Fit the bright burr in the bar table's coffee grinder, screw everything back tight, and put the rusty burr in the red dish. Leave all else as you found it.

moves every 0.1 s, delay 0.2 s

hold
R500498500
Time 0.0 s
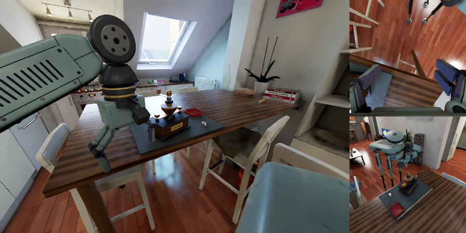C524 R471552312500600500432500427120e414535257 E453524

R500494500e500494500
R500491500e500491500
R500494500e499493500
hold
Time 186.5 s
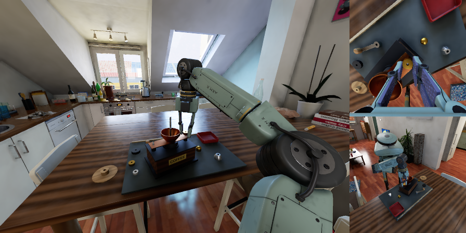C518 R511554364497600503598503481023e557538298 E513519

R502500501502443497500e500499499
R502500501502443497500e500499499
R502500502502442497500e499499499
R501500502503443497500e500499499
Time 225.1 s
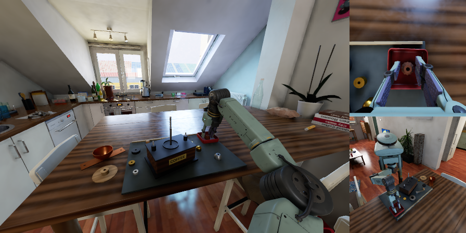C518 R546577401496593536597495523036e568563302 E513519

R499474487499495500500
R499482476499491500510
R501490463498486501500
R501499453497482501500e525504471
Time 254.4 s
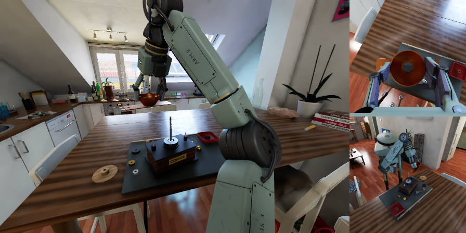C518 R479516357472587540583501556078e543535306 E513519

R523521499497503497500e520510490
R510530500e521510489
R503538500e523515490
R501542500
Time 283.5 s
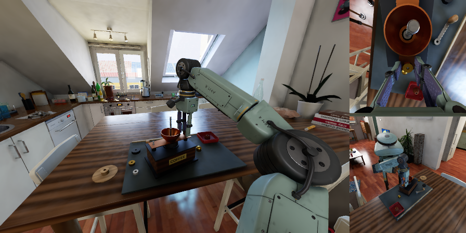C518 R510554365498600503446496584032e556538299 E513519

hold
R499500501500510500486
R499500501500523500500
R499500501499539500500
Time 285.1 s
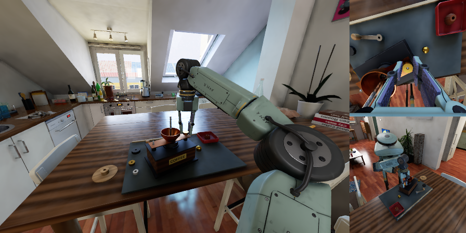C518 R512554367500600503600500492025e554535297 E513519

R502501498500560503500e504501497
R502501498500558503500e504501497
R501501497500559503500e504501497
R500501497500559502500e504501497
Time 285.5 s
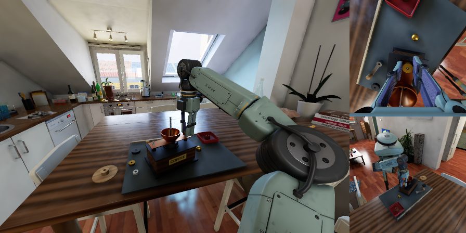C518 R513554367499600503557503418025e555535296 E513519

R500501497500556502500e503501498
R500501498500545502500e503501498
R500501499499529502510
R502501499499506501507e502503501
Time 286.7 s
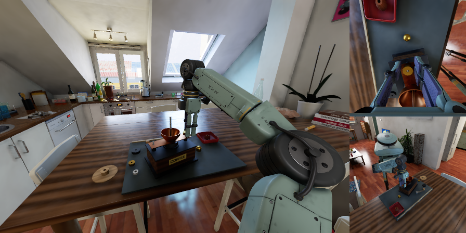C518 R514555367498600503540504409032e556538298 E513519

R495499501501440498500e497499503
R494499499501441498500e498500501
R495500497501441498500e500500500
R496500496501441498500e501500499
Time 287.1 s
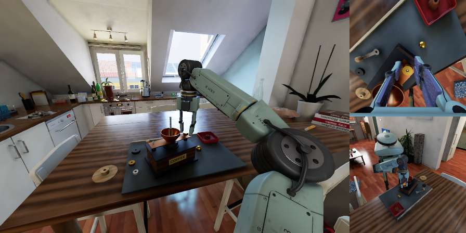C518 R512555368499600503596502473032e554538300 E513519

R499500496501440499500e503500498
R500500496500442499500e502500498
R501500497500441498500e502500498
R502500498501441498500e502500498
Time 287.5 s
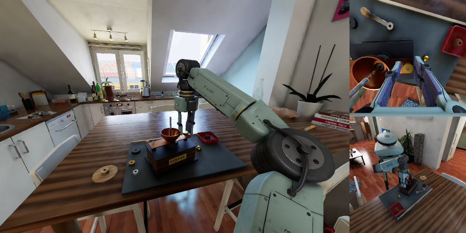C518 R511554367498600503583499556032e555538299 E513519

R502500498501440498500e502500498
R499500498501441498500e501500499
R496500498501443498500e500500500
R497500498500454499500e500500500
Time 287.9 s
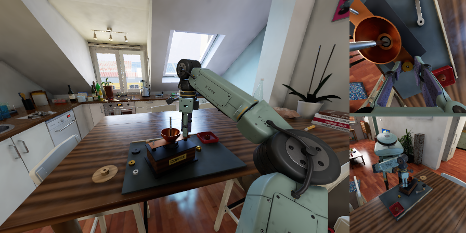C518 R511554366499600503510497599032e556538298 E513519

R499500499500470499500
R500500500500485500500
R500500500
hold
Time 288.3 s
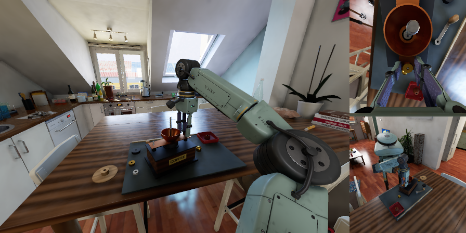C518 R510555365499600503446497584032e556538299 E513519

R500500500500500500500
hold
R500500500500502500487
R500500500500510500500
R500500500500521500500e498491493
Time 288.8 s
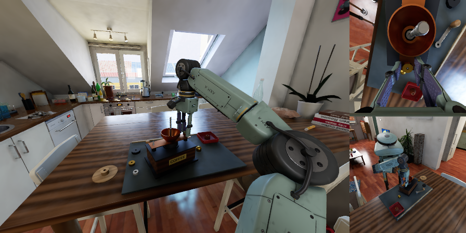C518 R510555365498600503443497582032e556539299 E513519

R500500501500538501500
R500500502499552502500e497493496
R500500503499558502500e498499501
R501500503499558502494e499501502
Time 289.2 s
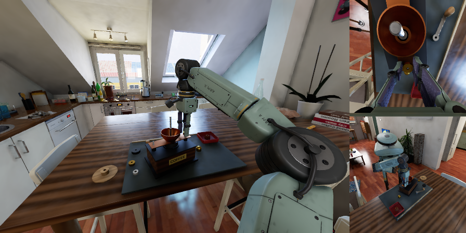C518 R510554365499600503471496596024e555535297 E513519

R501500502499559502500e499500501
R502501502499559502500e499500501
R503501502498559502500e499501501
R503501502498559502500e500501501
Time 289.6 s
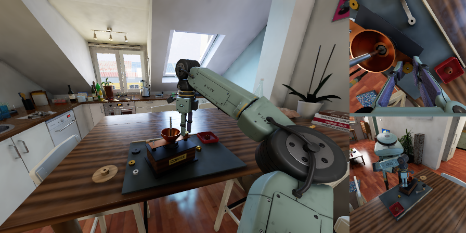C518 R510554367499600504554498584024e555535297 E513519

R503501501499559502500e501501500
R503501500500559502500e503501499
R503501499500558503500e504502498
R503501499500559503500e504501498
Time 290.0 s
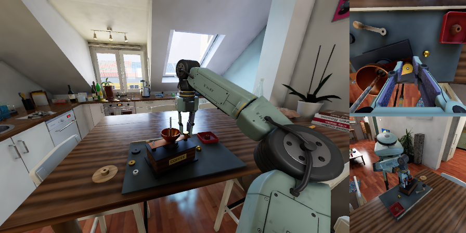C518 R511555367499600503599500512024e554535297 E513519

R503501498499560503500e503501498
R503501498499560503500e503501497
R502501497499559502500e503501497
R501501497500558502500e503500497
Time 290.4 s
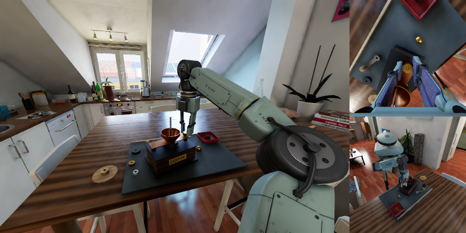C518 R513555367499600503574503433024e555535297 E513519

R501501497499559502500e503500498
R500501497499557502500e502500499
R499501498499544501500e501500499
R500501498499530501510
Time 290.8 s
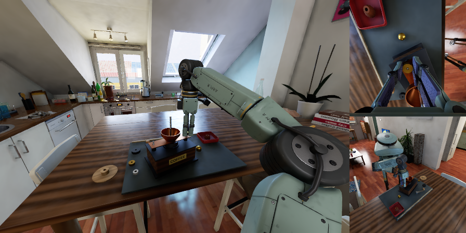C518 R513555366498600503494503400023e556535295 E513519

R502501499499505501509e502504502
R504501500499484500500
R504500502500463499500
R503499504501448498500e500508508
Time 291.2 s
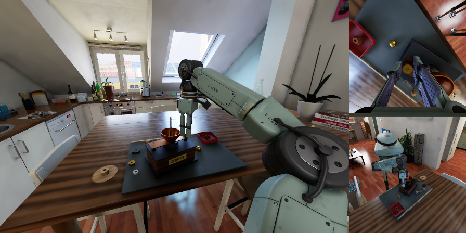C518 R513555365499600503455502411030e557535295 E513519

R501500506501443498500e497503505
R500500506501441498500e496500504
R497500505501441498500e496499504
R495499504501441498500e495499504
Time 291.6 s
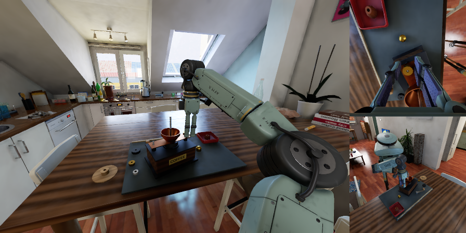C518 R515555367499600503520503402033e557538298 E513519

R495499502501441498500e496499503
R494500501501440498500e497499502
R494500499501442498500e499499501
R495500497501441498500e500500500
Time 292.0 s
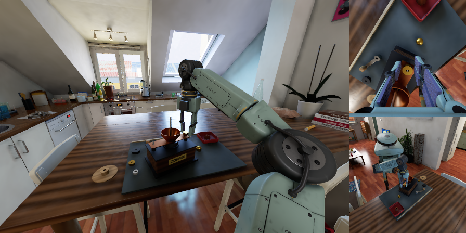C518 R513555368499600503588503453033e555538299 E513519

R497500496501441498500e501500499
R499500496500441499500e502500498
R500500496500440498500e502500498
R501500497501441498500e503501498
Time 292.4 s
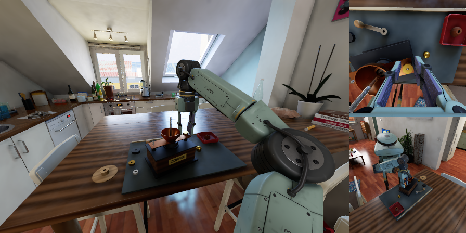C518 R511555367499600503593500536033e555538299 E513519

R502500498501440498500e502501498
R502500498501442498500e502500498
R499500498500441498500e501500499
R496500498500443498500e499499500
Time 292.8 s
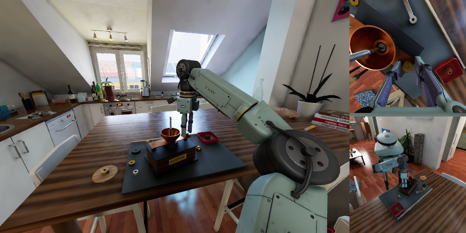C518 R511555366499600503532497595033e556538299 E513519

R497500499500454499500e500500500
R499500499500469499500
R500499499500484500500
R500500500
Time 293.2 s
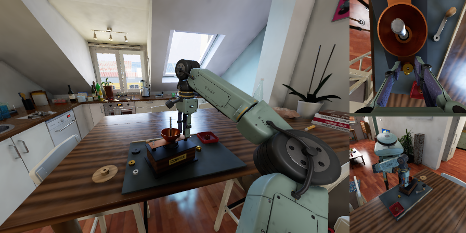C518 R510555365499600503455497589033e556538299 E513519

hold
hold
R500500500500510500486
R499500500500522501500e498491493
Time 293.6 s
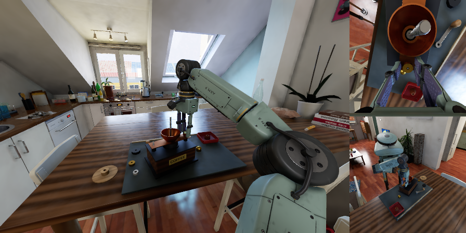C518 R510555365498600503442497582033e556539299 E513519

R499500501500539501500
R500500502500553502500e497491495
R500500503499559502500e498498500
R501500503499559502500e498500502
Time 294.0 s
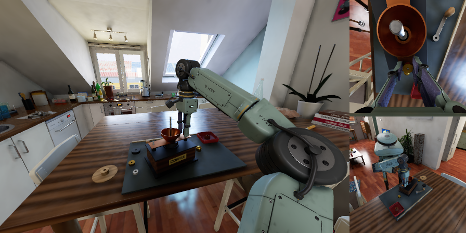C518 R510555365498600503471497596023e555536297 E513519

R501500502499560502500e499500501
R502500502499559502500e500500501
R502500502499558502500e500501501
R503500501498560503500e500501501
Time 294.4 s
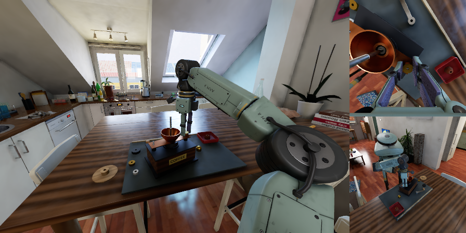C518 R510555367499600504555498584023e555535297 E513519

R503500500499560503500e501501500
R503500500499559503500e502501499
R503500499499560503500e502501499
R503500499499560502500e501500499
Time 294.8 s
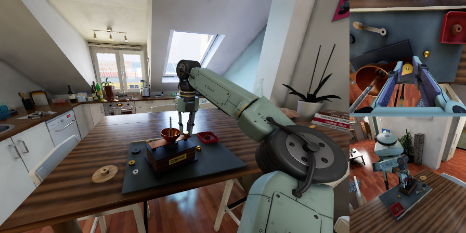C518 R511555367499600504599501512023e555535297 E513519

R503500499499561502500e501499498
R503500498499561502500e502499498
R502500497499562503500e503500498
R503500498499559503500e503500498
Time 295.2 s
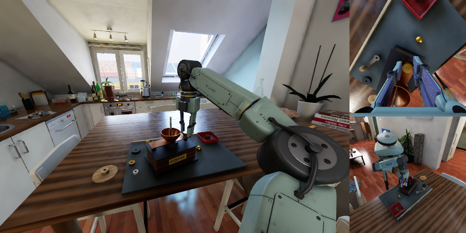C518 R513555367499600504574503433025e555535296 E513519

R502500498499546502500e502500498
R501500498500533501492
R500500499500518501500e501500498
hold
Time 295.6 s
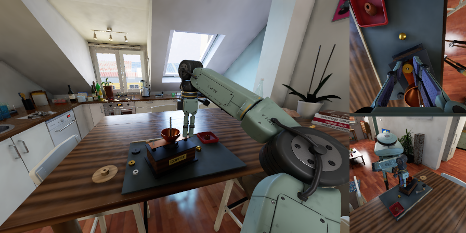C518 R513555366498600503504503400025e556535296 E513519

hold
hold
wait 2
R501500499500512500500e501500499
R501500498500522500500
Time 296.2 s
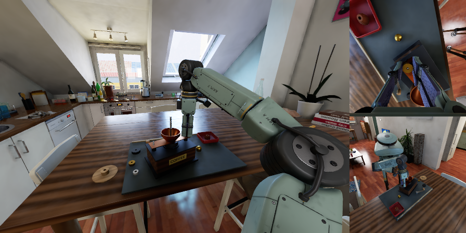C518 R513555366498600503488503401023e556535295 E513519

R501500498500517500500e501500499
hold
hold
hold
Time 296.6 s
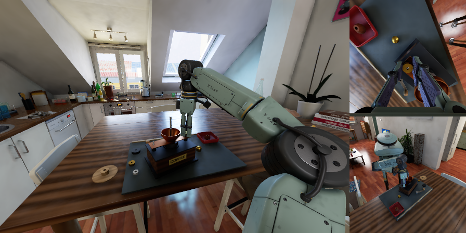C518 R513555365498600504470503405024e556535295 E513519

R501500499500502500510
R501500499500502500509
hold
hold
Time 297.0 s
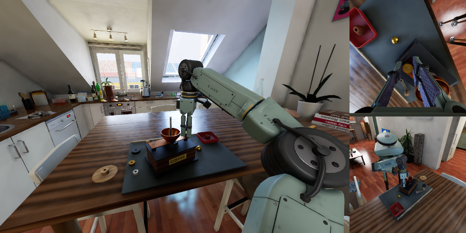C518 R513555365498600504468503405026e557535295 E513519

R500497500501500501500
R500491500503500501500
R503487501505500501500
R508487503504500501500e503500497
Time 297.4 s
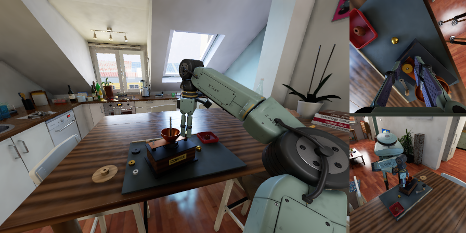C518 R513554365498600505467504406032e557535294 E513519

R509482503504499502500e502502500
R504471502506498504500e499500500
R495461497511491505506e501497496
R486457492518482505500e507498490
